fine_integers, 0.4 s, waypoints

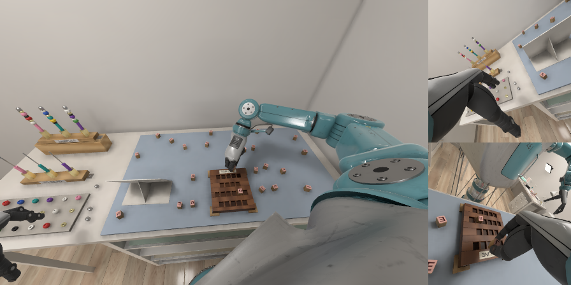R 357 -297 82, 0 1 -100, -34 94 1, 5, tips 15 31 124, 16 58 125, 6 45 63. L 427 256 161, 0 0 -100, -98 20 0, 96, tips 15 12 123, 21 -106 124, 4 -106 125. Base. Head -35 45. Camera 126 -47 550, 58 -41 -71, -57 -82 0
35732,-29723,8247,5494,-30895,-95,546,1499,3115,12403,1574,5840,12538,635,4482,6308,42743,25599,16055,-19853,24335,78,9600,1514,1197,12310,2120,-10566,12424,412,-10620,12530,0,0,0,-6108,7851

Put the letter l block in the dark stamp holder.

33129,-27926,8234,13038,-28523,5,0,1707,4752,11873,1903,4227,11950,630,4488,6304,42751,25606,16048,-19854,24337,73,9600,1515,1196,12310,2120,-10565,12424,412,-10618,12530,0,-1,0,-6089,7848
